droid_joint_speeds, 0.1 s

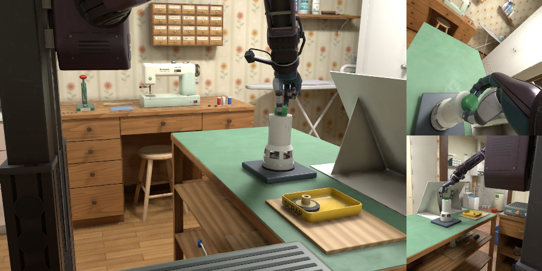R joints 112 34 -138 106 96 -16 6, 497 -68 176, 0 -1 -100, 54 84 -1, 35, tips 12 15 104, 20 63 106, 5 63 105, -8 34 55, -18 33 50. Torso joints 767. Base. Camera 93 -977 334, 21 95 -23, 98 -21 0

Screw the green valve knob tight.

[-0.58, 0.27, 0.88, -0.31, 0.64, -0.79, -1.52, 0.56, 0.000, 0.000, 0.000, 0.000, 0.000, 0.000, 0.000, 0.000, 0.000, 0.000, 0.000, 0.000, 0.000, 0.000, 0.000, -0.005, 0.000, 0.000, 0.00]
